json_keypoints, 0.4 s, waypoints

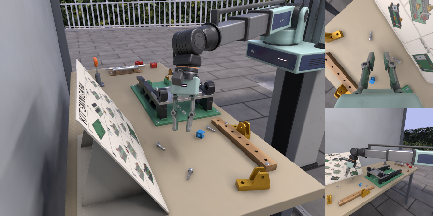R 778 451 908, 22 34 -92, 83 -56 -1, 25. Base. Camera 1010 989 1237, -28 -86 -43, -95 32 -3
{"arm": {"points": [752.2, 410.6, 1018.0, 759.5, 463.5, 908.2, 796.6, 438.1, 907.6]}, "base": [0.0, 0.0, 0.000]}

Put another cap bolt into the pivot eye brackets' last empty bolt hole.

{"arm": {"points": [757.3, 486.9, 963.6, 766.8, 536.3, 852.3, 802.5, 509.0, 852.3]}, "base": [0.0, -0.1, 0.000]}
